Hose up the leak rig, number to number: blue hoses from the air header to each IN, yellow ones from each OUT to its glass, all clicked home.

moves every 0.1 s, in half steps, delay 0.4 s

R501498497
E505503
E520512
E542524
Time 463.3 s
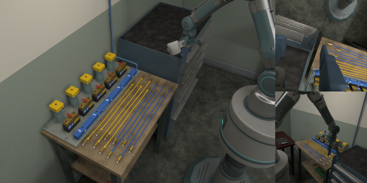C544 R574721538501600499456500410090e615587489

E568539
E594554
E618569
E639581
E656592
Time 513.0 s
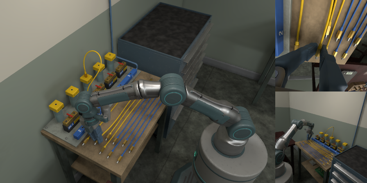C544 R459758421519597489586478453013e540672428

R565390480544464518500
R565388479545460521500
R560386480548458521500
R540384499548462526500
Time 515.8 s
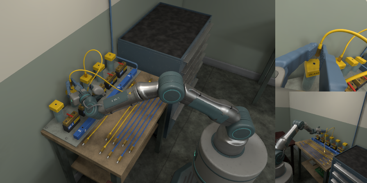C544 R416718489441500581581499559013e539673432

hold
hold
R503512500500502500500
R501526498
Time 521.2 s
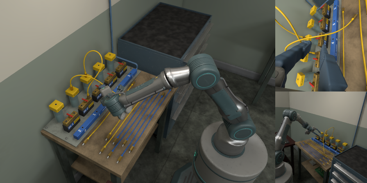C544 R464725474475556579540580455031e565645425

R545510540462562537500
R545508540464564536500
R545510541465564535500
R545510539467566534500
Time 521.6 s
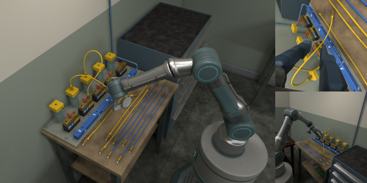C544 R474728483487572568491567426031e568643431

R546508538467568532500
R544508538469568529500
R544508541470570528500
R544508542470570527500
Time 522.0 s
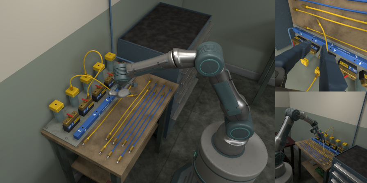C544 R483731491494586551441539429031e573640438

R545508542471572526500
R544508543472572524500
R545510542471572523500
R547510543472572521500
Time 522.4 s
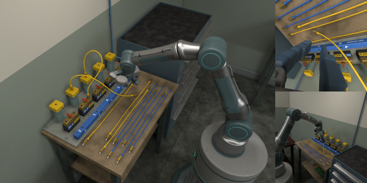C544 R491733499496594533408509463031e577639445

R549508545472574522500
R549508548472574520500
R551508552472574517500
R550510550474570515500
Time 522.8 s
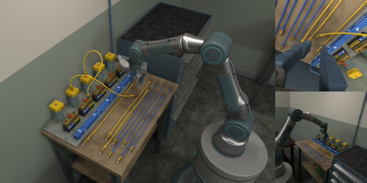C544 R500735508492598516402490515031e582638452

R547508547477562514500
R535504536483544510500
R520502520491524506500
R507500507497510500500
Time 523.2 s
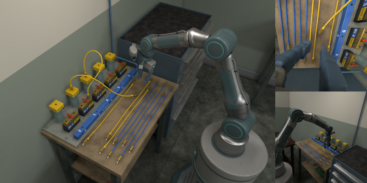C544 R511738518483599502426486566031e588637459

hold
hold
hold
hold
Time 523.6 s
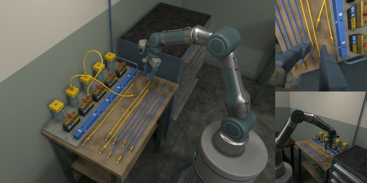C544 R517739525476597497448490585031e592637464

hold
hold
hold
R500498494
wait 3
R484514480
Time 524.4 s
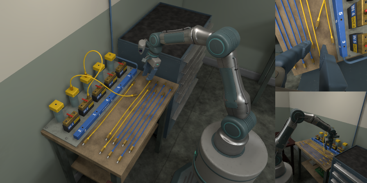C544 R517739525478597497448491585031e592638464

R465534459501500499500
R451548447504500496500
R450550445504500496500
R459542454502500497500
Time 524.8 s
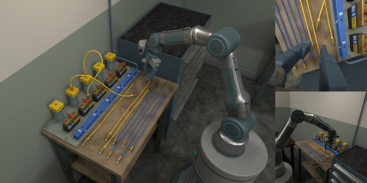C544 R516739525478597497448491585031e592637464

R471528467501500498500
R483514480
R491506490
hold
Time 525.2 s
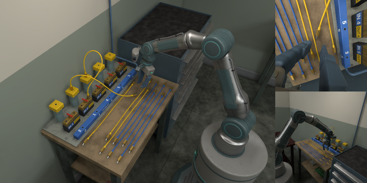C544 R508748516480598499448490585031e585640462

hold
R503496499
hold
hold
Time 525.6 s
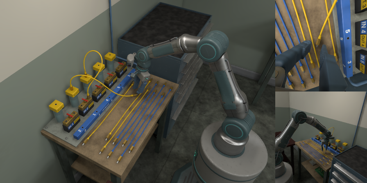C544 R503753511481598500448490585031e581641462

hold
R483510485500500500491
R465524470
R457536466
R462538472
R475538483
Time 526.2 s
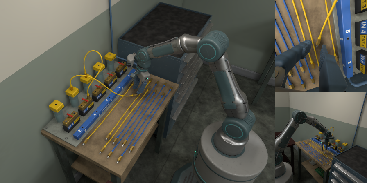C544 R503753511481598500448490585031e581641462

R486530492
R496516498
hold
R503498499
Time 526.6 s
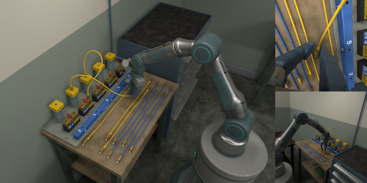C544 R495760505481598500448490585022e575645462

hold
hold
hold
R501498498500500500479
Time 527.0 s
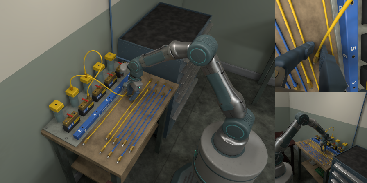C544 R493764505481598500448490585022e572647462

hold
hold
hold
hold
hold
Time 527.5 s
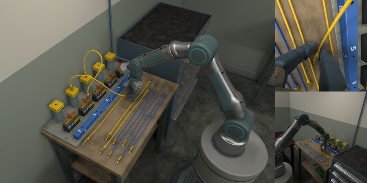C544 R493764505481598499448490585011e572647462

hold
hold
R503490499
R503476499
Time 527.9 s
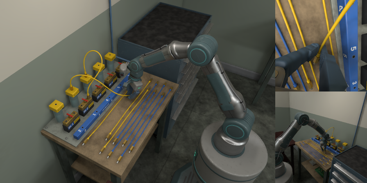C544 R493764505481598499448490585008e572647462

R499462497
R495454496
R495460496
hold
hold
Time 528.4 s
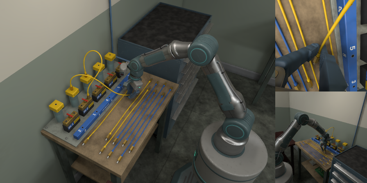C544 R493763505481598499448490585008e573646462

R501498498
hold
R488486483498498505500
R463468456490498513500
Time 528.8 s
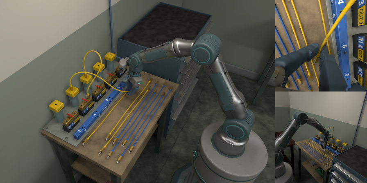C544 R493756504481598500448490585008e575644460

R441452433480496523500
R428444419467496536500
R425442418461498545500
R430442423459500551500
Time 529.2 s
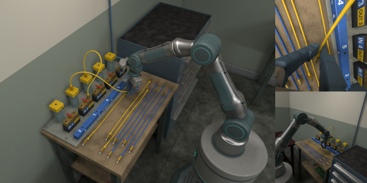C544 R492755503480598499448490585008e575644460

R433442430462502552500
R437444434465506550500
R436446437471510548500
R436450438474514548500
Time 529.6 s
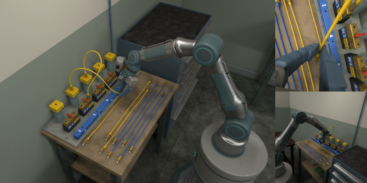C544 R478745488459589480448496585008e576643458

R431452442479516545500
R426458446483518543500
R416468453489522539500
R401480462494526536500
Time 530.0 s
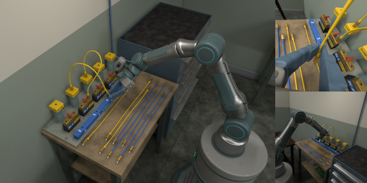C544 R464734474431563464452499588008e577642457

R392492468497524531500
R387500473499520525500
R398504479500514516500
R421504485
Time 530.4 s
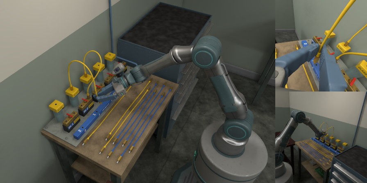C544 R448725463412535468465497594008e572643453

R451502491499502504500
R474498495
R490500498
hold
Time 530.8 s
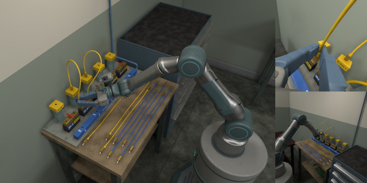C544 R425725457404519480479493598008e558653448

hold
hold
hold
hold
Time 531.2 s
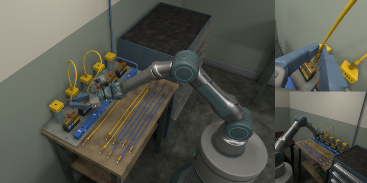C544 R417726456403517481480493598008e554657448

hold
hold
R504496503
hold
R504496503
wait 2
R505510497
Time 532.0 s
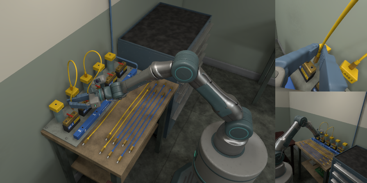C544 R417726456403517481480493598008e554658448

R507524493
R505526495
R502520498
R502518500
R502516500
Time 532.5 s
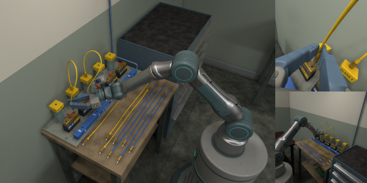C544 R418728456403517481480493598008e553658448

R502510500
hold
R502506500
hold
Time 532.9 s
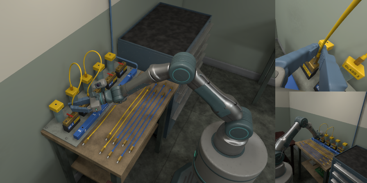C544 R418733455403517481480493598008e551660448

hold
R502512500500500498500
R502522500501500496500
R502528500501500494500
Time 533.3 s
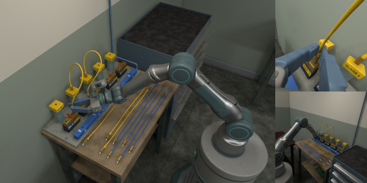C544 R418733455403517481480493598008e551661448

R500532500
R500540500499502494500
R502546500499502494500
R502542498501500494500
hold
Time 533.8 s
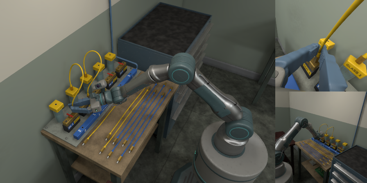C544 R418734455403517481480493598008e550661448

hold
hold
R502532498501500494500
R504516499500500498500
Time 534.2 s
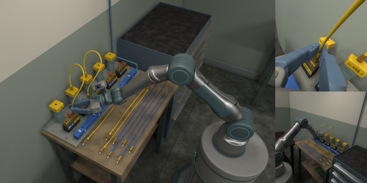C544 R418735455403517481480494598008e549663449

R504504499500500500500
R504494499500500502500
R504492499
hold
hold
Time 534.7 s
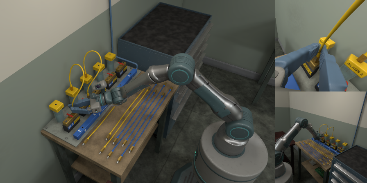C544 R418735455403517481480494598008e550662449

R504492499500500502522
hold
R504492499
hold
R514494501
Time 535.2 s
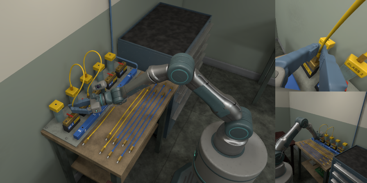C544 R418735455403517481480494598008e550662449

R543488508
R578478518502500498500
R604470533505498495500
R613474549508496491500
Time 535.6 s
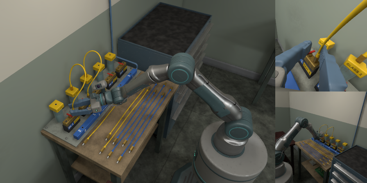C544 R418734455403516481480494598030e550661449

R612492567511492486500
R607510583516488481500
R602522593521484477500
R601526594524482474500
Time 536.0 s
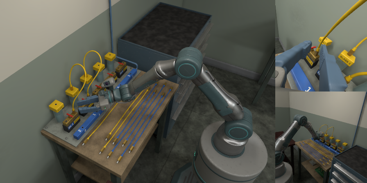C544 R431731459403518481480492598030e559653450

R602528596529482472500
R601526596532480471500
R602528597535480467500
R601530599540480465500
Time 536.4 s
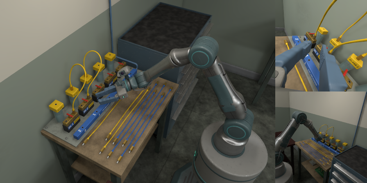C544 R453731474408531476471485594030e573644457

R603530600542480463500
R602528601542480460500
R604526602543480457500
R604526601543482456500
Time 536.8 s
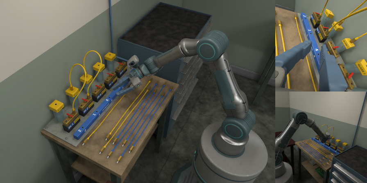C544 R474737493420554473454474585030e582642464

R604526601542486457500
R604524602539488459500
R602522602534492462500
R596520594530496465500
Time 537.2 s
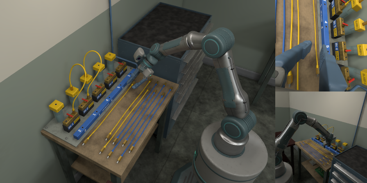C544 R495744514441579482434466567030e588640468

R577516576523498473500
R554510554515500481500
R532506531509500489500
R515502514505500494500
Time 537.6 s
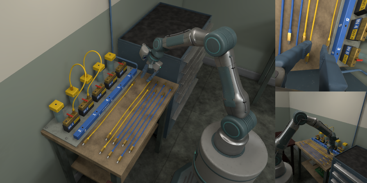C544 R516749534467594500419471552030e591641470

R507498503
hold
R501496498
hold
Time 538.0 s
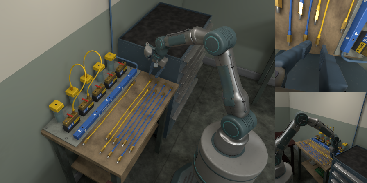C544 R528752546480597510415477548030e592642473

hold
hold
hold
hold
R500498496
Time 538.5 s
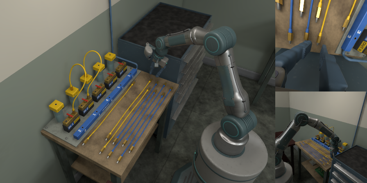C544 R529752547481598511415478548030e591642473

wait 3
R490516486500500500490
R481534476
R480548473
R486548480
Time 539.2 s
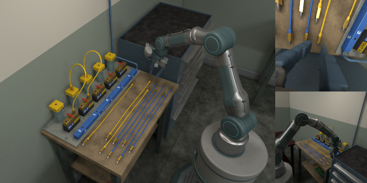C544 R529752547481598511415478548030e591642473

R493542489
R498532495
R501516498
hold
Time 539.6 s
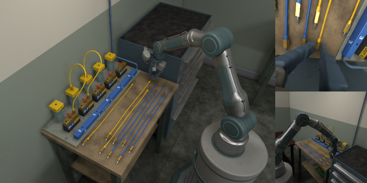C544 R526759543481598511415478548020e588643474

hold
R501502496500500500490
R501502496500500500490
R501502496500500500490
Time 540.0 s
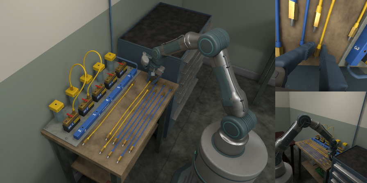C544 R525765542481598511415478548020e586646476

R501502496501500498493
R501502496501500498493
R501502496500500500494
hold
